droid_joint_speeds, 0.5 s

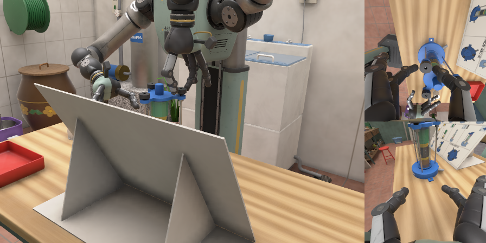R joints 35 38 -53 117 -43 -1 140, 433 93 95, 6 94 -35, 100 -6 0, 70, tips 0 -45 145, 23 101 130, 0 43 147, -23 102 129. L joints -18 130 25 128 -67 30 -24, 407 339 213, 0 0 -100, 99 12 0, 29, tips 0 25 145, 23 -81 144, 0 -22 146, -23 -81 144. Torso joints 647. Camera 969 977 438, -62 -70 -35, -75 66 2

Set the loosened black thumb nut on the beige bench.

[0.00, 0.00, 0.00, 0.00, 0.00, 0.00, 0.00, 0.44, 0.000, 0.000, 0.000, 0.000, 0.000, 0.000, 0.000, 0.000, 0.000, 0.000, 0.000, 0.000, 0.06, 0.08, -0.10, 0.01, 0.11, 0.02, -1.95, 0.75, 0.000, 0.002, 0.000, 0.000, -0.028, -0.021, 0.000, -0.004, 0.000, 0.000, -0.026, -0.022, 0.000]
